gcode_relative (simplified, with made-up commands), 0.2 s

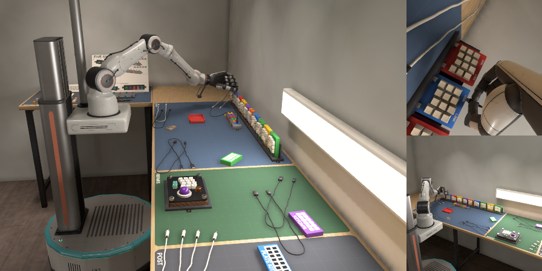R 856 394 126, 82 -53 -20, 54 84 0, 0, tips 26 53 155, 27 79 157, 9 64 88, -15 61 79, -32 60 72. Base. Camera 351 -1863 659, 12 93 -35, 99 -12 1

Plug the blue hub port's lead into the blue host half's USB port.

G91 G1 X0.0 Y0.0 Z0.0 A0.0 B0.0 C0.0 S0.2
